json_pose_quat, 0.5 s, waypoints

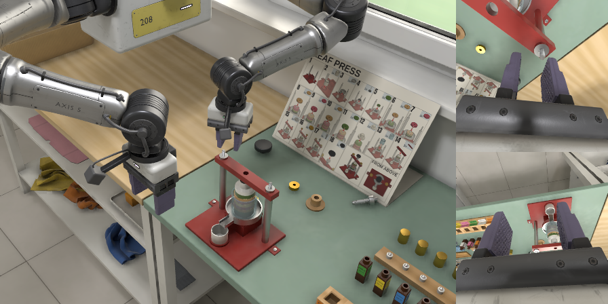R 471 -342 327, 0 0 -100, -100 0 0, 60. L 359 -40 232, 0 0 -100, -87 -50 0, 29. Base. Camera 1067 -728 994, -56 54 -63, 68 73 2
{"right": {"position": [0.471, -0.342, 0.327], "rotation": [0.001, 0.708, -0.707, 0.000], "gripper": 0.060}, "left": {"position": [0.359, -0.040, 0.232], "rotation": [0.001, -0.866, 0.500, -0.002], "gripper": 0.029}, "base": [0.000, 0.000, 0.000]}

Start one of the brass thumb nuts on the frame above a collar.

{"right": {"position": [0.471, -0.341, 0.327]}, "left": {"position": [0.390, 0.060, 0.175], "rotation": [0.002, -0.866, 0.500, -0.001]}}
